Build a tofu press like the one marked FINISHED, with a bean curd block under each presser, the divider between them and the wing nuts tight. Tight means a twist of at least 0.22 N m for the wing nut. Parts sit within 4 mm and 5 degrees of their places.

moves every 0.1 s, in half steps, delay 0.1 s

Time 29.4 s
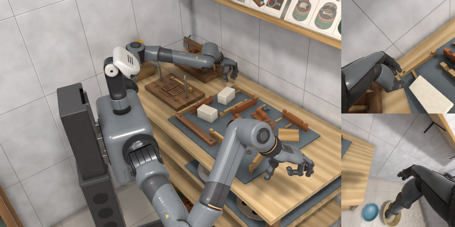C537 R560721453500600500600500508096t517487622i529606623m506607625r487540567e483736414 L549767668501600501418502442025t517474624i525433625m506432624r487460567e436713657

L565518477
L537520489
L514516497
L504508500
L500504500
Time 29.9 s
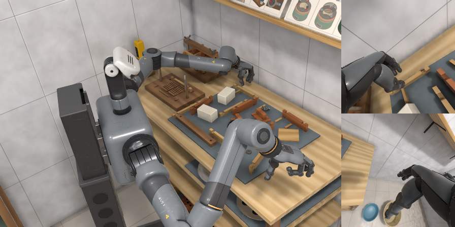C537 R560721453500600500600500508096t517487622i529606623m506607625r487540567e483736414 L565771663502600501419502442025t517474624i525433625m506432624r487460567e452720653

hold
hold
hold
L498508499
L498518499
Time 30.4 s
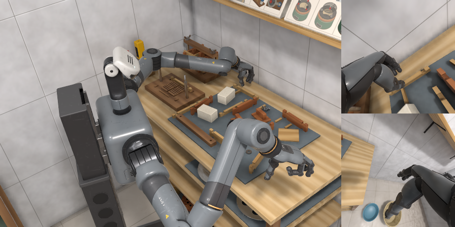C537 R560721453500600500600500508096t517487622i529606623m506607625r487540567e483736414 L565771663502600502419503442025t517474624i525433625m506432624r487460567e452721653

L499530497
L498538499
L498542499
L498538499
L498528499
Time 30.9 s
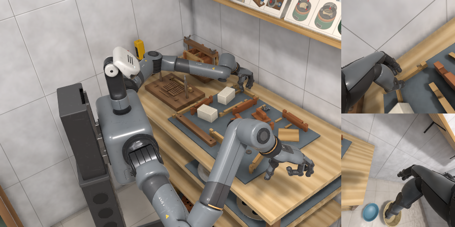C537 R560721453500600500600500508096t517487622i529606623m506607625r487540567e483736414 L564781663502600502419503442025t517474624i525433625m506432624r487460567e452724652

L498514499
L498506499
L500502500
hold
Lt500493500i499505500m500505500
hold
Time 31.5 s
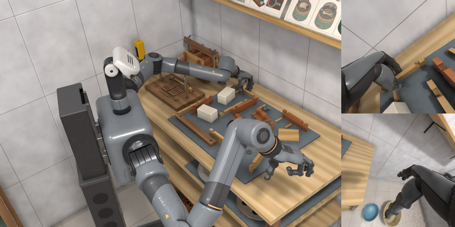C537 R560721453500600500600500508096t517487622i529606623m506607625r487540567e483736414 L564784663502600502419503442025t517474624i525433625m506432624r487460567e452726652

Li499506500m500505500
Lt500494500i499506500m500505500
Lt500495500i499506500m500505500
Lt500495500i499506500m500505500
Lt500498499i500503499m500501500
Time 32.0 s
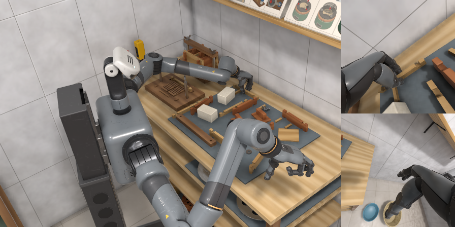C537 R560721453500600500600500508096t517487622i529606623m506607625r487540567e483736414 L564784663502600502419503442010t517466624i525440625m506440625r487460567e452726652

Lt501490497i500505498m500503498r500500499
Lt502482494i499508497m500506497r500500497
Lt503478492i499510496m500508496
L500498500i499511496r500500497
L500494500t503479492i499512496m500509496r500500497e502488501
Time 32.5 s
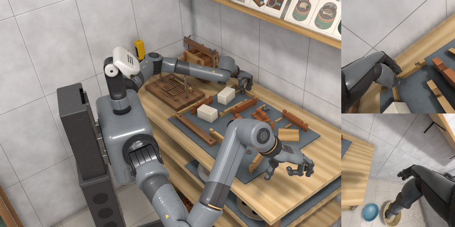C537 R560721453500600500600500508096t517487622i529606623m506607625r487540567e483736414 L564784663502600502419503442007t516464624i525441625m506441624r487460564e452726652

L500484500r500500497e497488501
L500470500r500500497e499488502
L500462500e499484502
L500458500r500499497
L499464502
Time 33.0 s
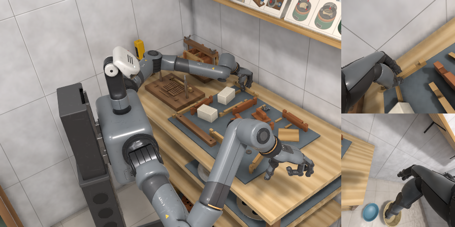C537 R560721453500600500600500509096t517487622i529606623m506607625r487540567e483736414 L564778663502600502419503442006t517464624i525441625m506441624r487460560e452723653

L500474500
L500484500r500499498
hold
L500498500
hold
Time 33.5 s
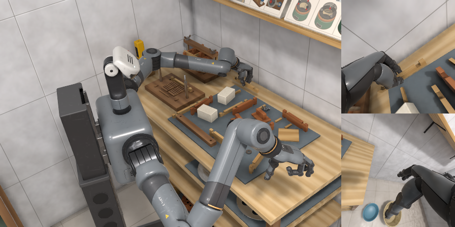C537 R560721453500600500600500508096t517487622i529606623m506607625r487540567e483735414 L564772663502600502419503442006t517464624i525441625m506441624r487458557e452720653

hold
L487496495500506500500
L472490489500514500500
L447480481500526500500
L424472469497538501500
L403464463497548501500
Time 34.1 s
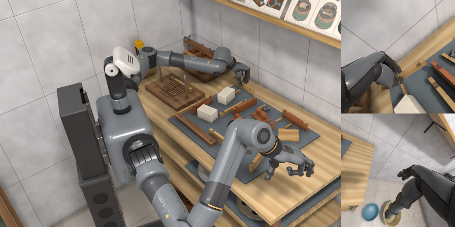C537 R561721453500600500600500508096t517487622i529606623m506607625r487540567e483735414 L558770660503600502413503451006t517464624i525441625m506441624r487458556e444718655

L393460456497556501500
L389458455497558501500
L389458455497558501500
L389460455497560501500
L391460456497560503500
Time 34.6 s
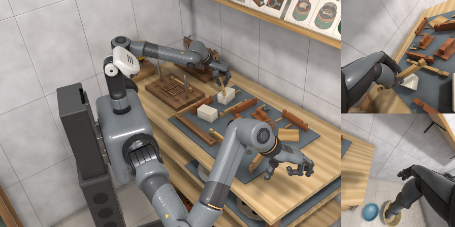C537 R560721453500600500600500509096t517487622i529606623m506607625r487540567e483735414 L530760648503600500400503499006t516464624i525441625m506441624r487458556e415700655

L398464465497558503500
L409470474497558503500e443474470
L425480489497560503500e466494484
L436488502497560501500e485502494
L447496513497560503500
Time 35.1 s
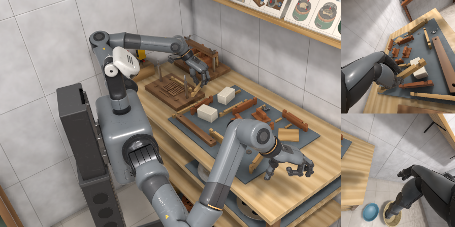C537 R560721453500600500600500508096t517487622i529606623m506607625r487540567e483736414 L504751639502600499414502552006t516464624i525441625m506441624r487458556e397689646

L452500517497560503500
L453502520497560503500
L453500520497558501500
L453500520499558502500
L453500520499558502500
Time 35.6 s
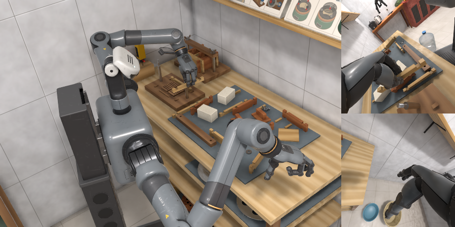C537 R560721453500600500600500508096t517487622i529606623m506607625r487540567e483736414 L490751643500600497454503589006t516464624i525441625m506441624r487458556e399691647

L454500522499560502500
L454502522498560504500
L456508529498558504500
L456514538499558502500
L457522552499560502500
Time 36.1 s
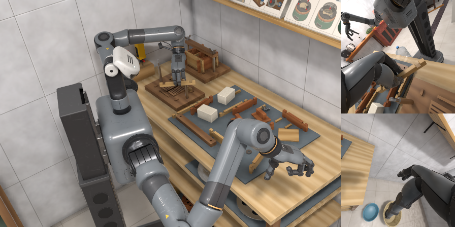C537 R560721453500600500600500508096t517487622i529606623m506607625r487540567e483736414 L477752649498600497507503600006t517464624i525441625m506441624r487458556e402692649

L460528561499560502500
L460534566499560502500
L460536566499558502500
L464538563499554502500
L468542556499548502500
